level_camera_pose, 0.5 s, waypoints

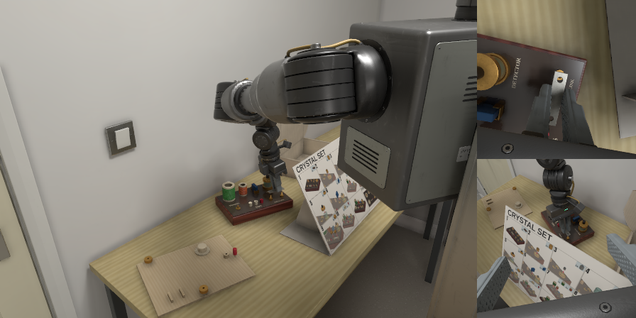R 403 308 1074, -84 54 1, -8 -14 99, 110. L 117 623 1108, 19 98 10, 44 0 -90, 13. Base. Camera 709, -1 42 91, 100 3 0
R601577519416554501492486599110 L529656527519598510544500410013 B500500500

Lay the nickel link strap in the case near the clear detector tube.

R601577518 L530660527519598509543500410009
